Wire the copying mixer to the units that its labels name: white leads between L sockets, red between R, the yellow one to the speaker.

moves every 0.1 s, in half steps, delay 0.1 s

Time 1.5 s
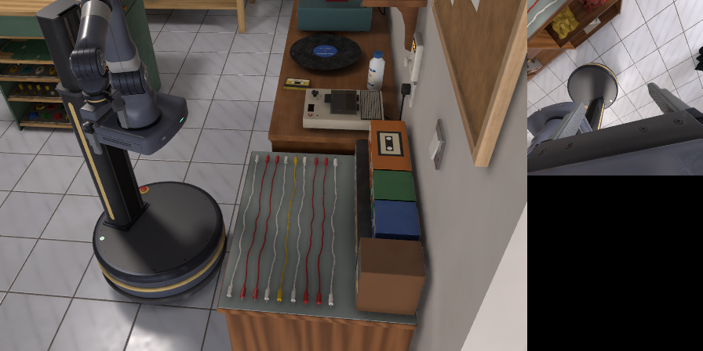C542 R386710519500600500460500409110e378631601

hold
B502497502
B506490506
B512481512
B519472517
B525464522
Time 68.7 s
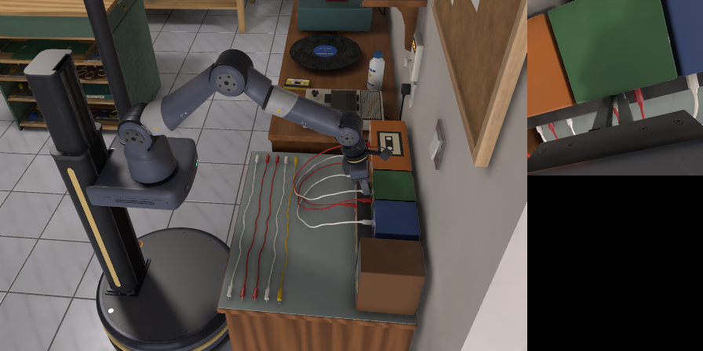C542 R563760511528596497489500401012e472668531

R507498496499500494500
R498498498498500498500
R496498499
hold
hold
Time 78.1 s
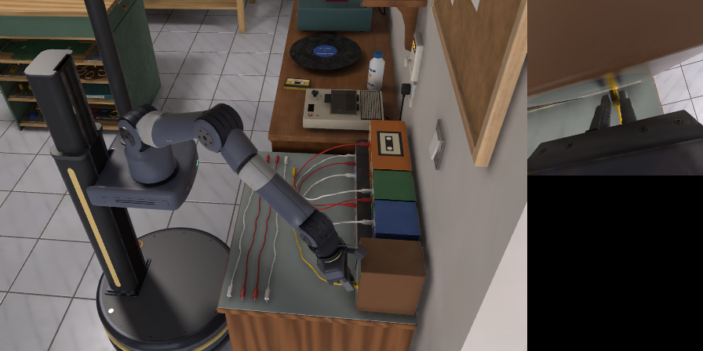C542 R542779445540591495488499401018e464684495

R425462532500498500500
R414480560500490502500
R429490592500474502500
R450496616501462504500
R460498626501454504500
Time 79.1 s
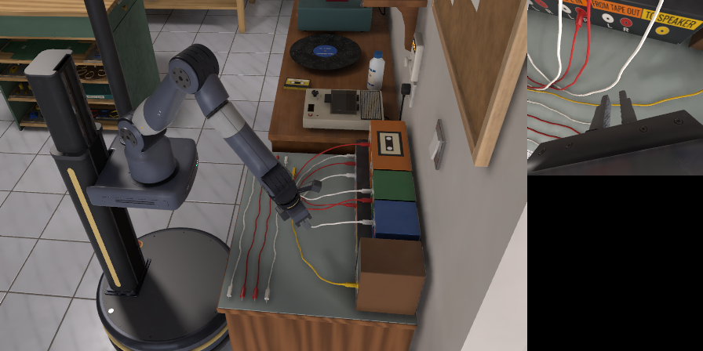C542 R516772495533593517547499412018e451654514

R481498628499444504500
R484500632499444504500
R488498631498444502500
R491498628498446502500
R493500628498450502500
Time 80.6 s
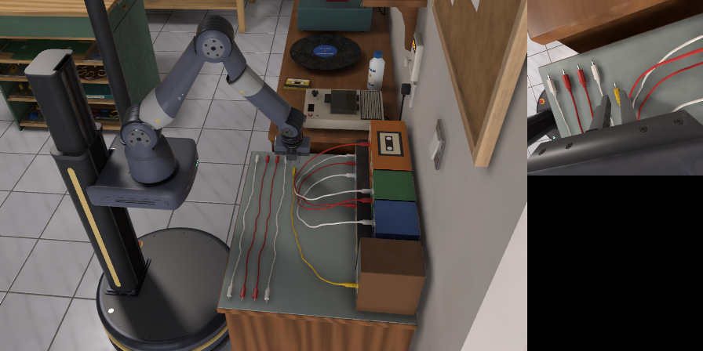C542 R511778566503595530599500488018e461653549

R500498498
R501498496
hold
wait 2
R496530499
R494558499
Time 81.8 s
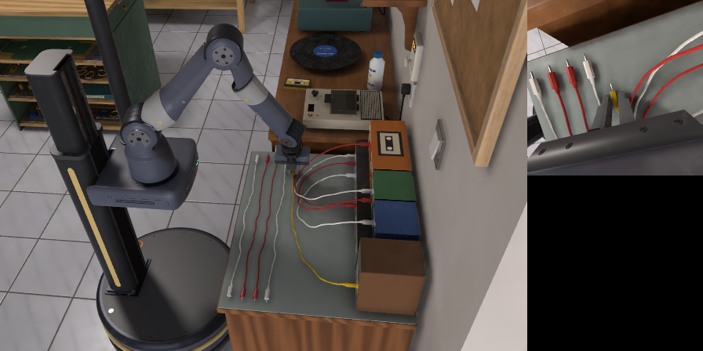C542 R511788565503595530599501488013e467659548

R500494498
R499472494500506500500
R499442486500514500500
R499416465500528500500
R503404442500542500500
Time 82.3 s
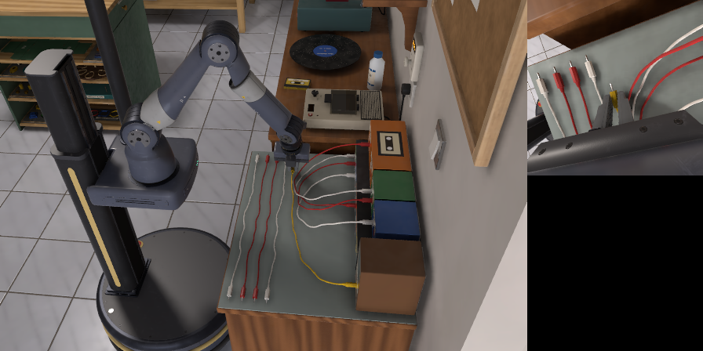C542 R511782564505595530599500483012e463655548

R506420411500552500500
R512448387500558500500
R517476374500562500500
R519492372500564500500
R518498368498568500500
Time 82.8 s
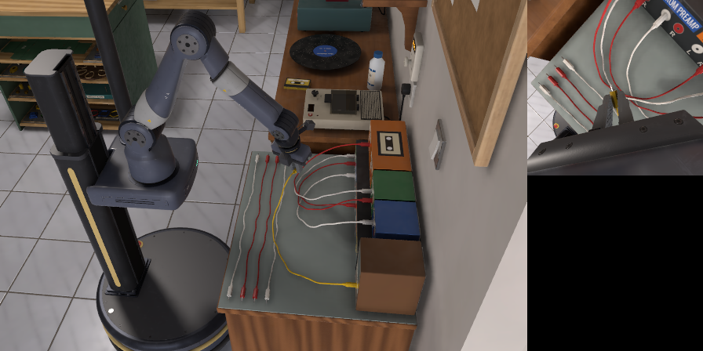C542 R513765539518595524579500439012e449645538

R519500365498568500500
R518500368498566500500
R518500368498564498500
R520500367498562498500
R522502369500558500500
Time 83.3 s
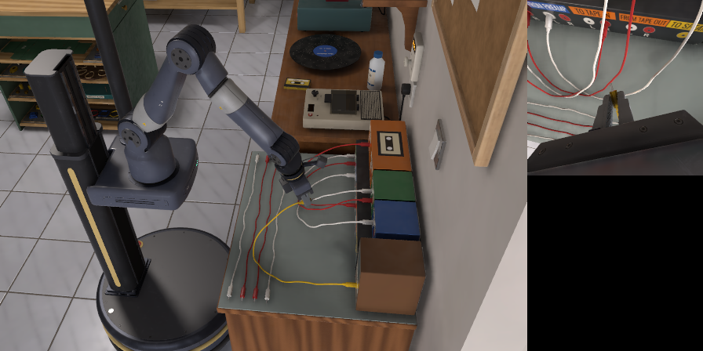C542 R519765500529595507522500403012e450649522

R534516379500550500500
R549530392498538500500
R569552429498522500500
R579568468
R568560504
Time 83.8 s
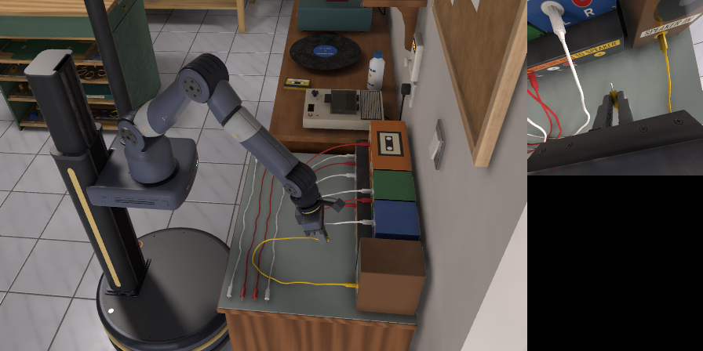C542 R530771474529596497488500401012e458662511

R546538525
R524516526
hold
hold
hold
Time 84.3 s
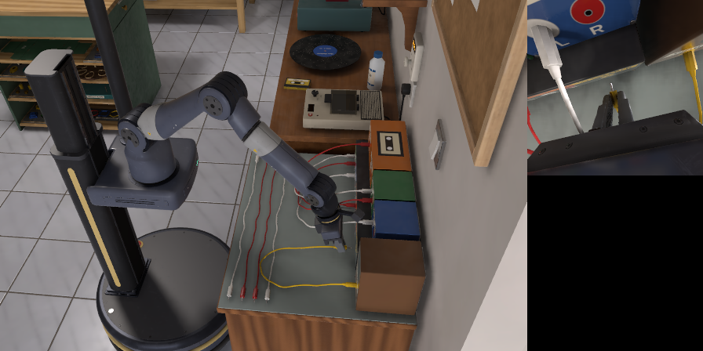C542 R541781476529595496488500401012e467671511

hold
R498500502
hold
R498500502
R498498502
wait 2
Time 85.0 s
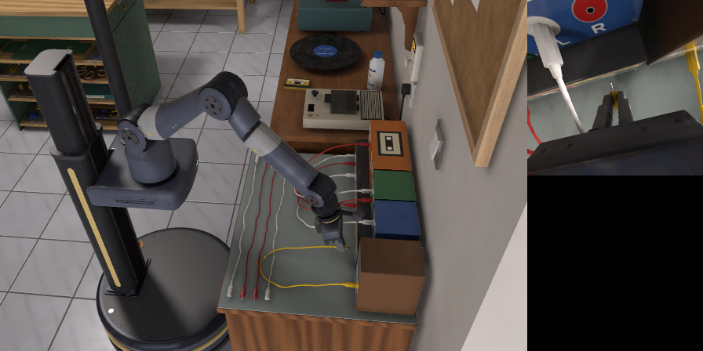C542 R541781477529595496488500401012e467672511

R506496499
R514494497500502502500
R516494497
R516496497
R516498499500500498500
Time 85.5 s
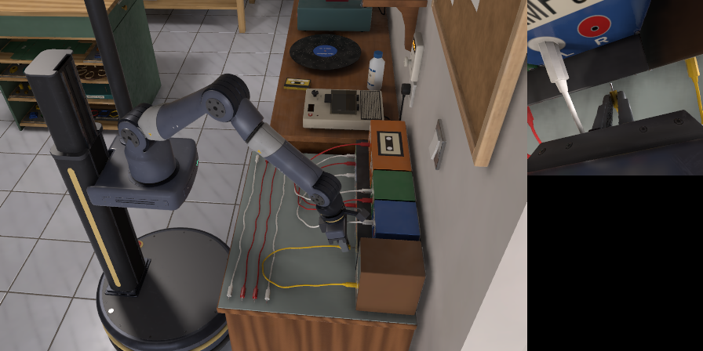C542 R544780476528596496487500401012e468673511

R518498498
R520496498499500496500
R522496498499500494500
R522496498
R524496497
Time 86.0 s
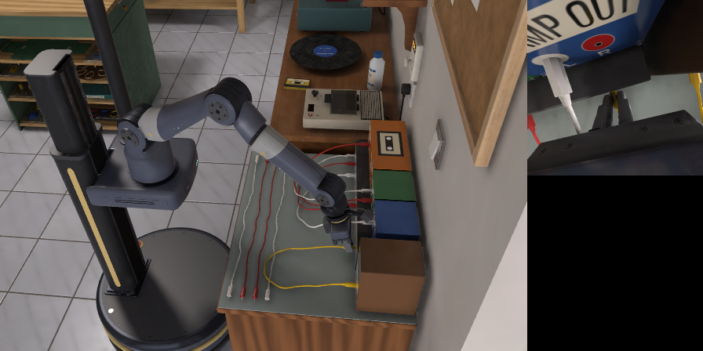C542 R547781476528596496487500401012e470676511

R524496497
R516496499
R506496499499500496500
R496496501500500498500
R494496501
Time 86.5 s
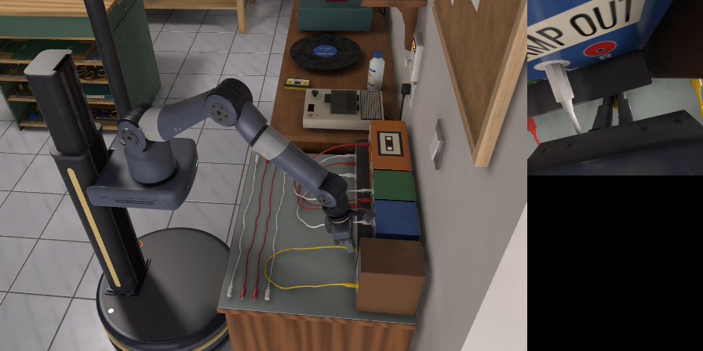C542 R548781475528596496487500401012e470676511

hold
hold
R498498500
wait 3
R496498501500500500510
R496498501500500500506
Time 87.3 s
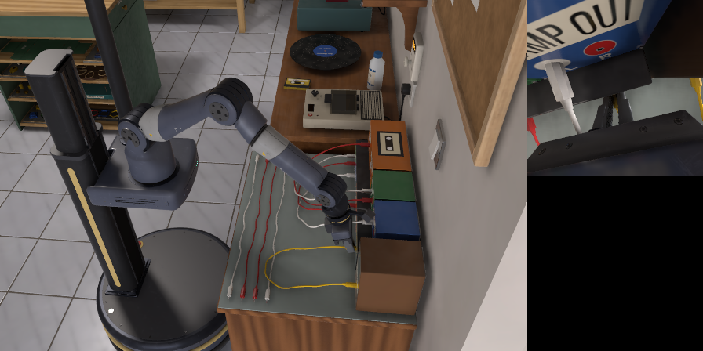C542 R548781475529596496487500401012e470676511

hold
hold
R496488499
R487466497500500502500
R469454490500506502500
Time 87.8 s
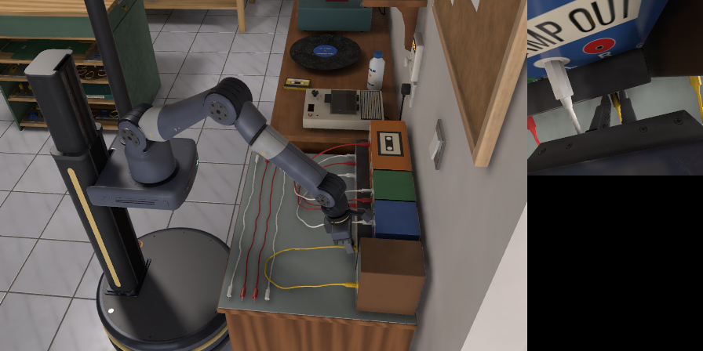C542 R547780475529596496487500401018e469675511

R437462472500522500500
R410478459498542498500
R399490455498558498500
R399496457500568500500
R402498459500572500500
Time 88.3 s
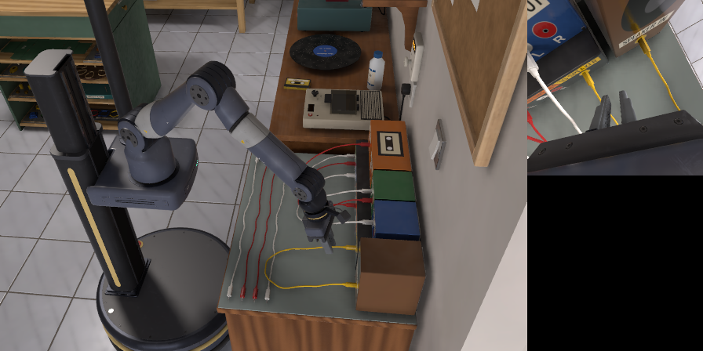C542 R530772468527596487460499408018e459663511

R408498462500572500500
R410498461500572500500
R408498460498574500500
R406498460498574500500
R404502458498572500500
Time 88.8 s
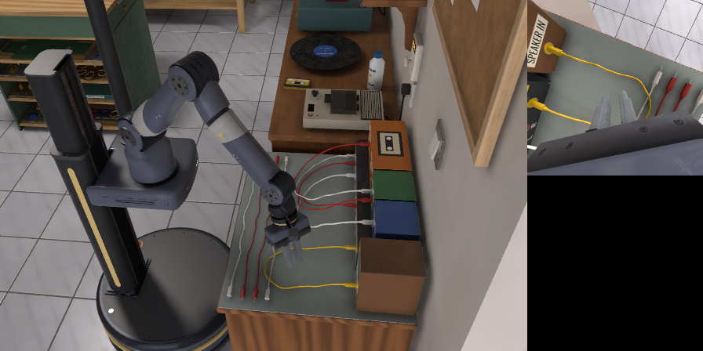C542 R502772456512595472408499460018e449655509

R401510455498570500500
R410520459500562500500
R437528470500540500500
R463528481498518500500
R484518491
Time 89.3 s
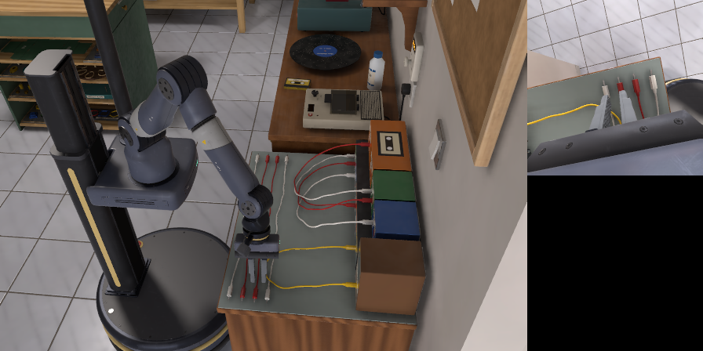C542 R481776447497595470400499508018e445656503

R496504499500502500500
hold
hold
hold
hold
R502498500
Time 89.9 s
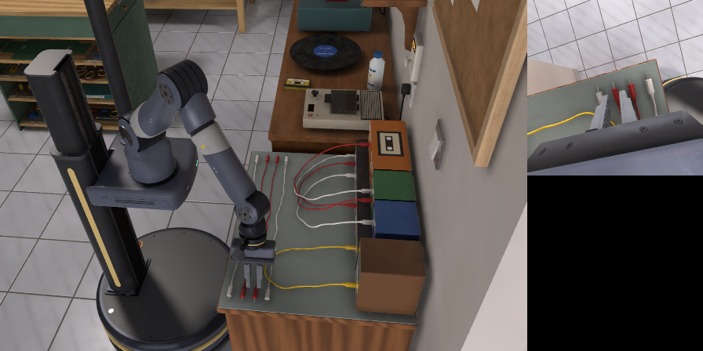C542 R479778445496595469401499511018e445657502

hold
hold
hold
R500530502
R500558500
R500550500
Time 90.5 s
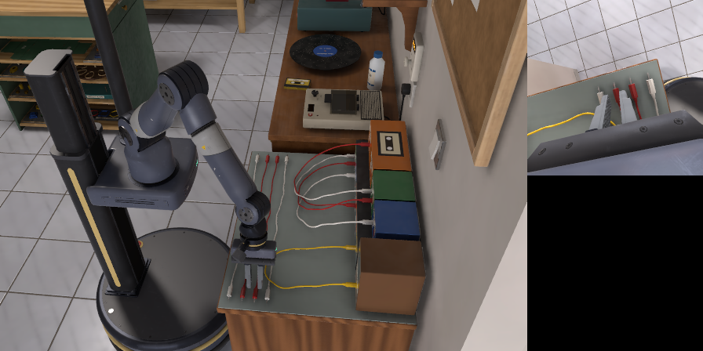C542 R480780445496595469401499511018e446658501

R498524500500502500482
hold
R498502500500500500500
hold
R500496502500498500500
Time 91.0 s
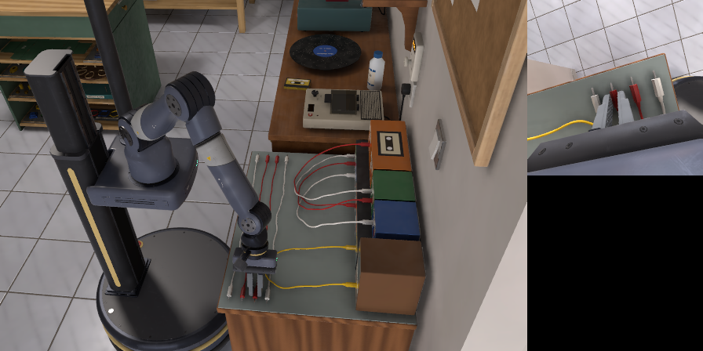C542 R480788445496595469401499512012e449663498

R503474505500494500500
R511448512500486500500
R530428525500468500500
R554420536500450500500
R578430543500436500500
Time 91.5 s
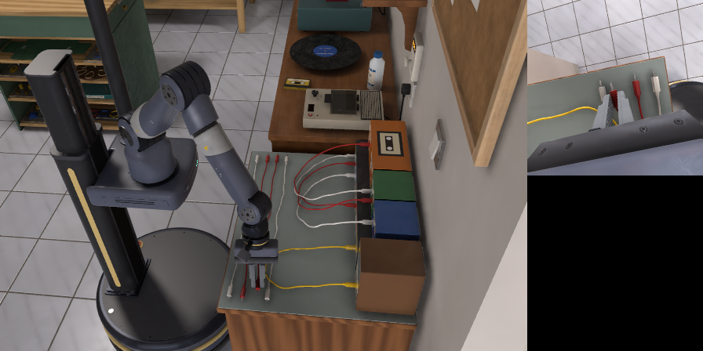C542 R483778448500595469400499499012e446656503

R596448548500430500500
R601464547500428500500
R601470547500428500500
R601474547502426500500
R601474547502426500500
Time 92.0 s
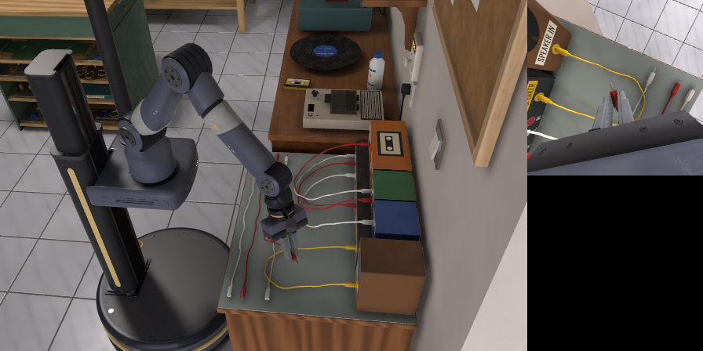C542 R508765460517595474420499440012e448652513

R605472546500428498500
R607474544500430498500
R610480537500436500500
R603488526500446500500
R582502512502468498500
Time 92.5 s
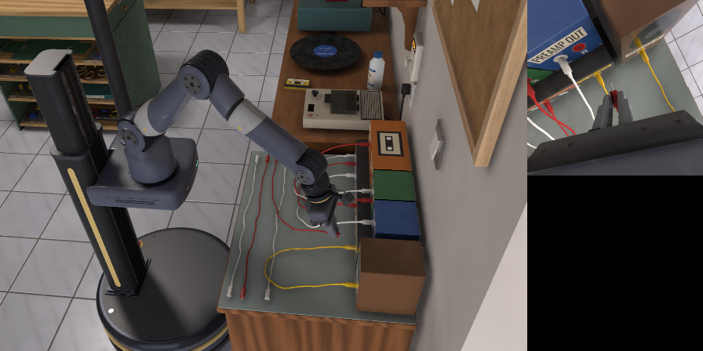C542 R537758471529595491473499404012e458660514

R557512499502488498500
R527510494
hold
R498498498
hold
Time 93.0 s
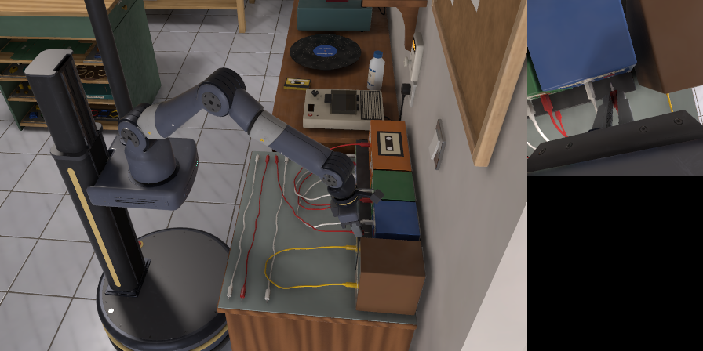C542 R551760472530595496488500401012e466669512

hold
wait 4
R504496499498500502500
R512494498499498504500
R516496499
R516498499
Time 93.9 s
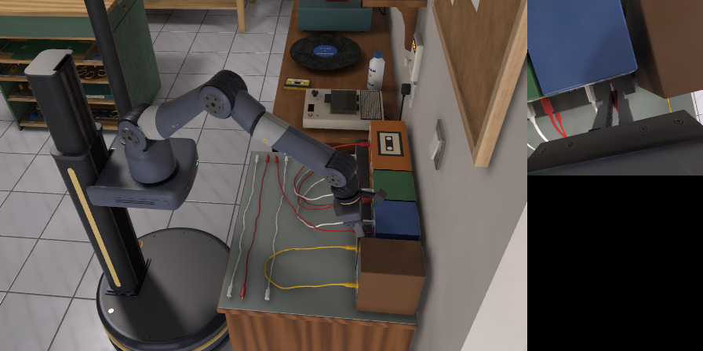C542 R553760472529596496488499401012e467671512

R516498499500500498500
R516498497
R518498498499500496500
R520498498
R520496498499500494500
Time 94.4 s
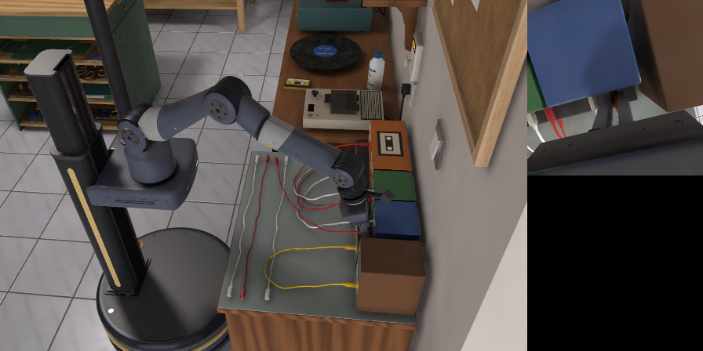C542 R556760471529596496489499401012e470675511

R520498496
R516496497
R514496497
R504496499500500498500
R496496501500500500500
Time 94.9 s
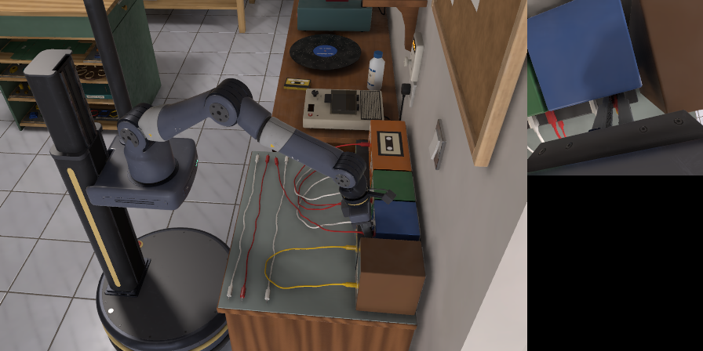C542 R557760471529596496489500401012e470677511

R494496501
hold
hold
R496496501500500500510
R496496501500500500506
hold
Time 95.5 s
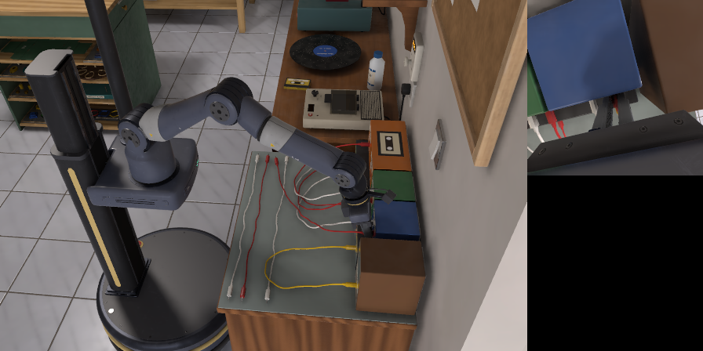C542 R557760471529596496489500401012e470676511

hold
R496496501
R486476503
R469458506
R434464518500498500500
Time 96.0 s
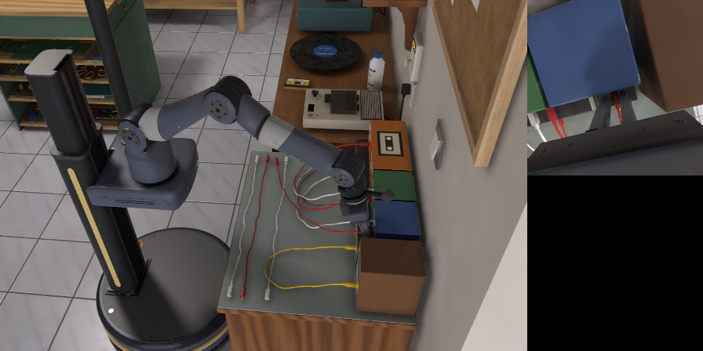C542 R556758471529596496489500401018e469674512

R405484534500492500500
R405500564500478500500
R423512593500462500500
R439520612500450500500
R444520617500444502500
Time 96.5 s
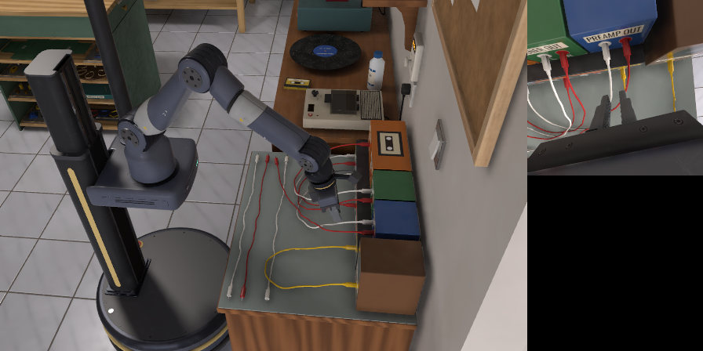C542 R535755485530596501505499400018e455654519

R449520619500442502500
R451522620502438500500
R451522618502436500500
R451522618502434500500
R450520616500436500500
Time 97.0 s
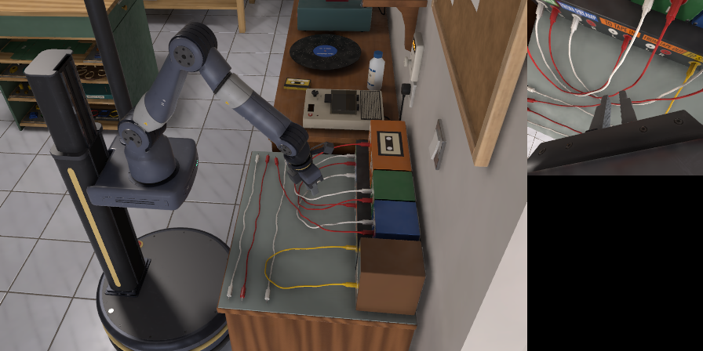C542 R522761517525596516557499418018e450647530

R451520618500434500500
R451520618502436500500
R451522618502438502500
R450520616502440502500
R452522616502442500500
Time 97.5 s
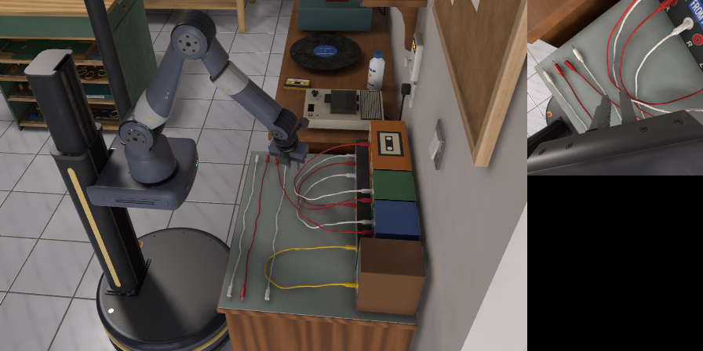C542 R509767549511596528593500464018e450645541

R453528612502448500500
R457534601500456500500
R469540576500470500500
R481538547502484500500
R490524520502494502500
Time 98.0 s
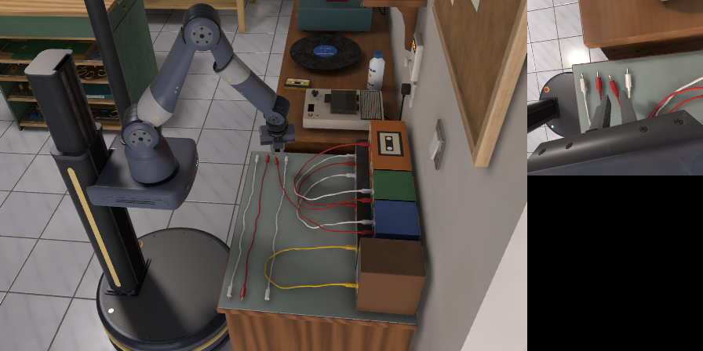C542 R497775576498596529600500508018e454648554

R497508505
hold
R500498498
hold
hold
R500530498500498498500
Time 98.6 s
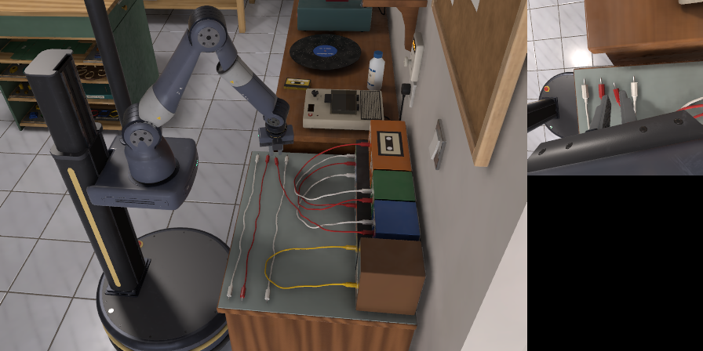C542 R496778579496595530599500510018e456650556

R500556498
R498548500
R498524500500500500482
hold
R500500498
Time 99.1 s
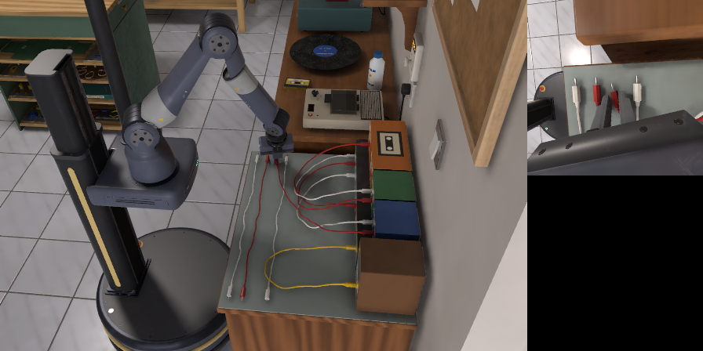C542 R496788579496595530599500511013e463655557

hold
R500494498500502500500
R502472491500510500500
R511448482500522500500
R528436468500542500500
